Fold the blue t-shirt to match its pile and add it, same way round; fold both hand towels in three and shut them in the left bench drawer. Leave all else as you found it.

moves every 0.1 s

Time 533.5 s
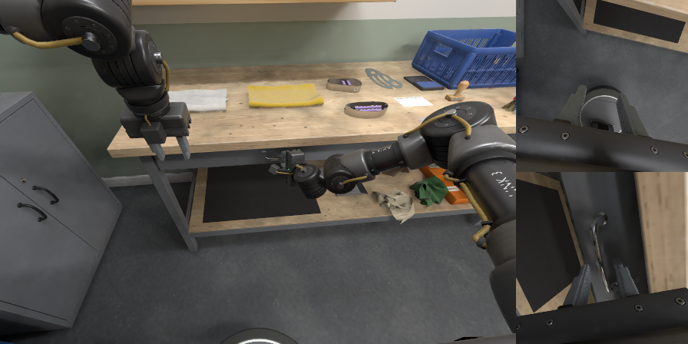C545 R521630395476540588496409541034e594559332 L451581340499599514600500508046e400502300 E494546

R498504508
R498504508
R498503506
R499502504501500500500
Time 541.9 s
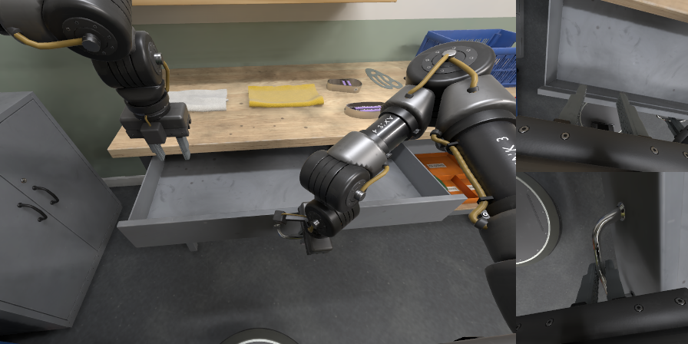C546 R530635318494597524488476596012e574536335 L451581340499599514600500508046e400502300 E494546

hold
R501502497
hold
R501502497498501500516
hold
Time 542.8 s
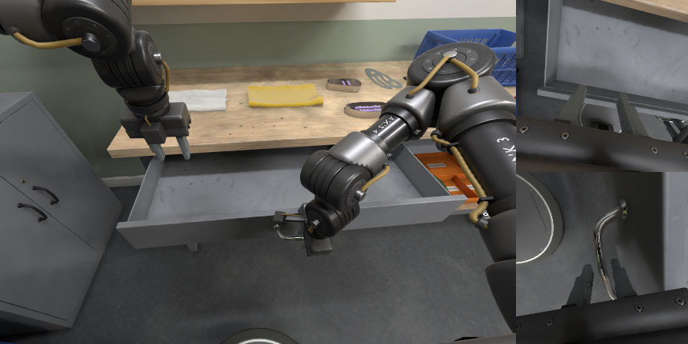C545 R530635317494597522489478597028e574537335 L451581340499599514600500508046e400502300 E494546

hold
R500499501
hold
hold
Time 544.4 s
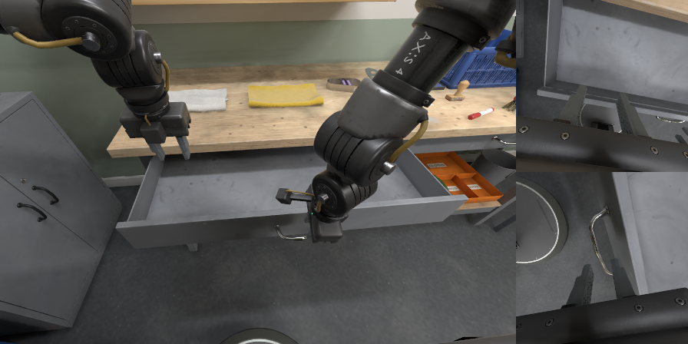C546 R531615316496598520500480598028e555488311 L451581340499599514600500508046e400502300 E494546

R498464514497517501500e537482485
R499471515497518502500e532490490
R499475516498519502500e529496494
R499477516499519502500e528501498
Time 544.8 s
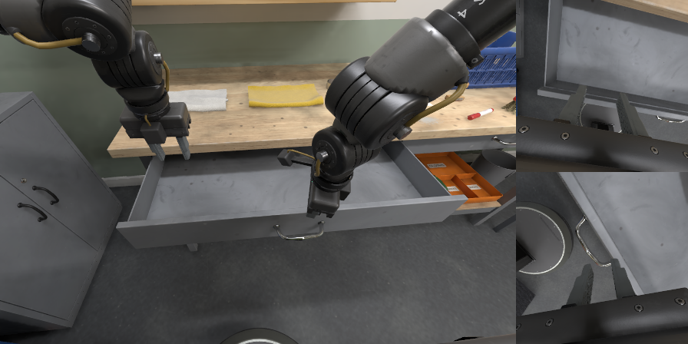C545 R530602322498599517525484595028e569483306 L451581340499599514600500508046e400502300 E494546

R499477516499520503500e527505501
R499477516499520503500e526507503
R499479517500520503500e523509506
R500481517500519503500e518510506
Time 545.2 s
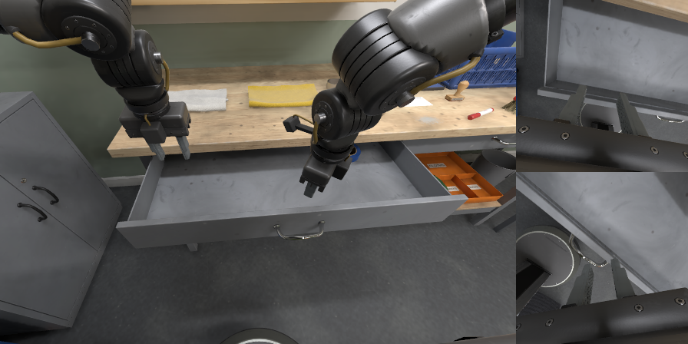C545 R530592329499599516552487584028e580486307 L451581340499599514600500508046e400502300 E494546

R499481518499519503500
R499483518499520503500
R498484519499520502500
R498486519499519502500
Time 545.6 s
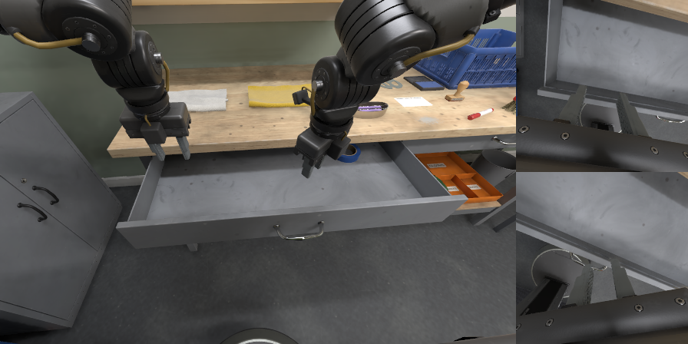C545 R530585336499599515575491566028e583486307 L451581340499599514600500508046e400502300 E494546

R499489520499519503500
R499491521500520503500
R500494519500518503500
R499497515500513502500
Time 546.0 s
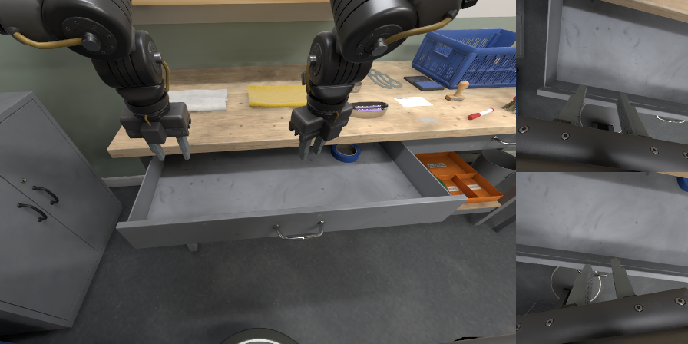C546 R529581344499599514590495543028e582487308 L451581340499599514600500508046e400502300 E494546

R499499510500508501500
R500499504500504500500
hold
hold
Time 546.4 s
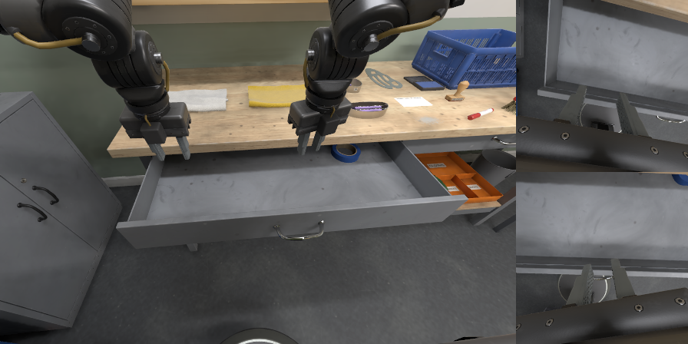C546 R529581347499599514593496536028e581488309 L451581340499599514600500508046e400502300 E494546

hold
R500499500 L500498500
R500494500e499492498 L500494500e500494500
R500487500e499485499 L500487500e500487500
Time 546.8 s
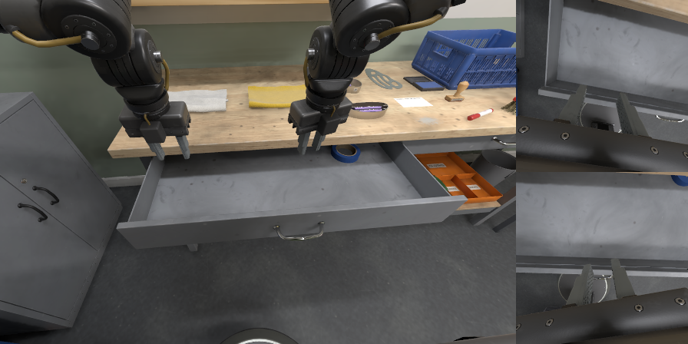C546 R529580347499599514593496536028e581488309 L451581340499599514600500508046e400503300 E494546

R500480499e500480500 L500480499e500481500
R499476499e501478499 L500475499e500477499
R500472500e501475497 L500472500e501475498
R500474500e500476498 L500474500e501476499
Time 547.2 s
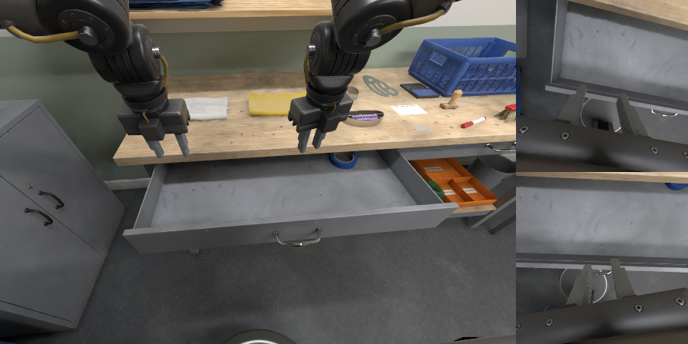C545 R529579347499599514593496536028e581488308 L451579340499599514600500508046e400503299 E494546

R500478500e500478500 L500478500e500479500
R500480500e500479500 L500479500e500479500
R500481500e500480501 L500481500e500480501
R500478500e501478500 L501478500e500478500
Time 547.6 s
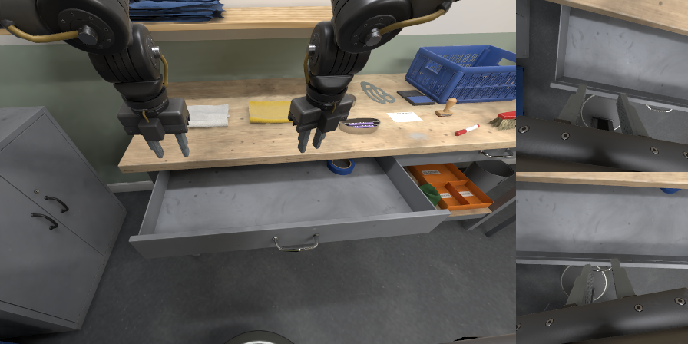C546 R529579347499599514593496536028e581488308 L451579340499599514600500508046e400503299 E494546

R500478500e501478500 L501478500e500478500
R500479500e500479500 L500479500e500479500
R500480499e500479500 L500480500e500480500
R500480500e500479500 L500480500e500480500
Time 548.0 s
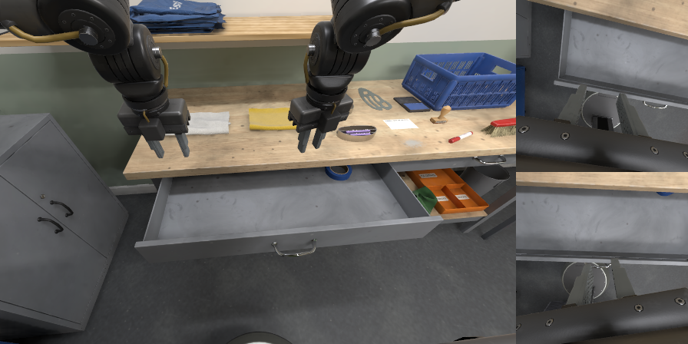C545 R529579347499599514593496536028e581488308 L451579340499599514600500508046e400503299 E494546

R500479500e501479500 L500479500e500479500
R500480500e501480501 L500480499e499480501
R500484499e500481503 L500484500e499482502
R500492500e500488502 L500492500e499489502
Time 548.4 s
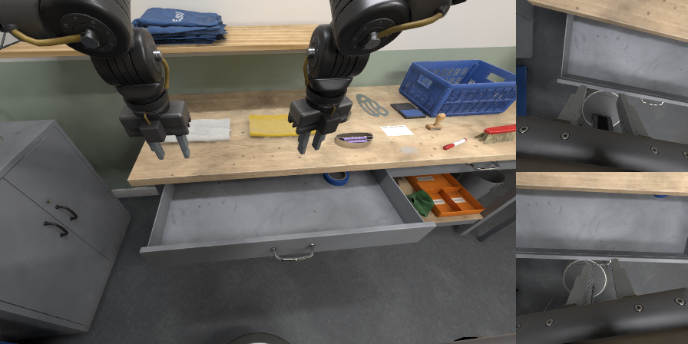C545 R529580347499599514593496536028e581488309 L451580341499599514600500508046e400503300 E494546

hold
hold
hold
hold
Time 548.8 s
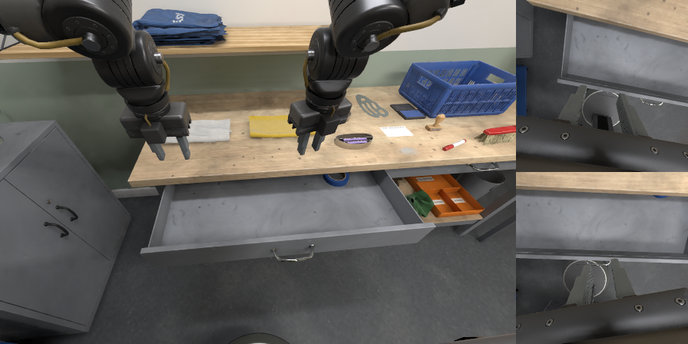C546 R529581347499599514593496536028e581488309 L451581340499599514600500508046e400502300 E494546

hold
R500499499 B503500500
B513500500
B527500500
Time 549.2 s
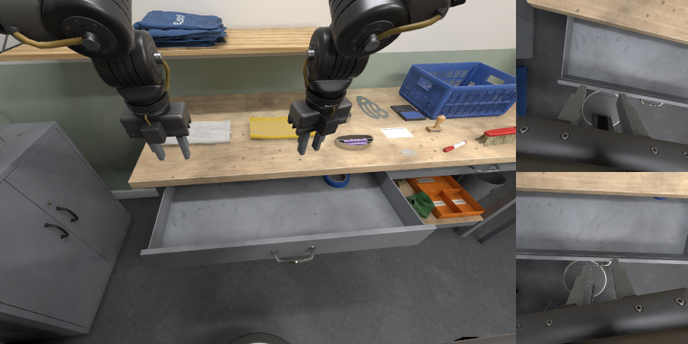C545 R529580347499599514593496536028e581488309 L451580341499599515600500508046e400503300 E494546

B541500499
B552500499
B559500499
B562500499
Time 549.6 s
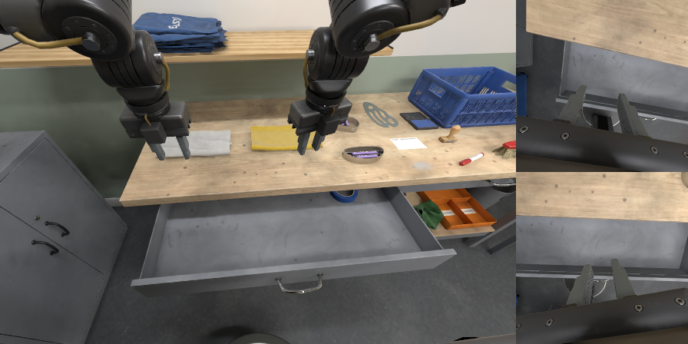C546 R529581347499599514593496536028e581487305 L451581340499599514600500508046e400502296 E494546

B560500499
B555500499
B547500500
B536500500
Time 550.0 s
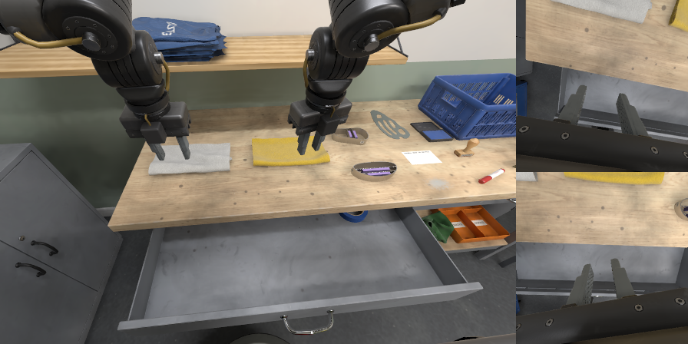C546 R529581347499599514593496536028e581487306 L451581340499599514600500508046e400502297 E494546

B521500500
hold
hold
hold
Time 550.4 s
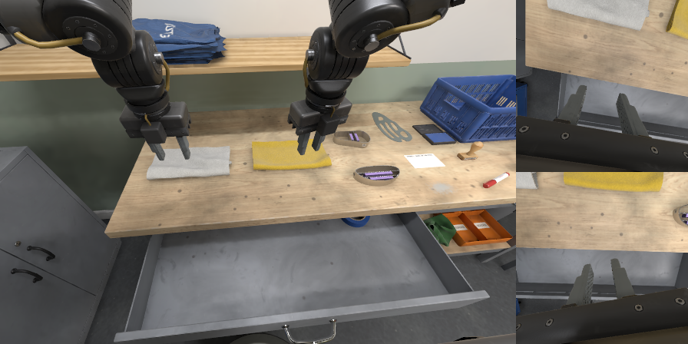C545 R529580347499599514593496536028e581488309 L451581341499599514600500508046e400502300 E494546

hold
hold
hold
hold
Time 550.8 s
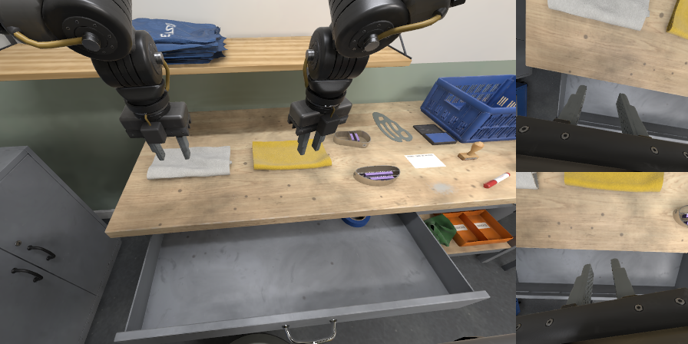C546 R529581347499599514593496536028e581487308 L451581340499599514600500508046e400502299 E494546

hold
hold
E512509
E532524
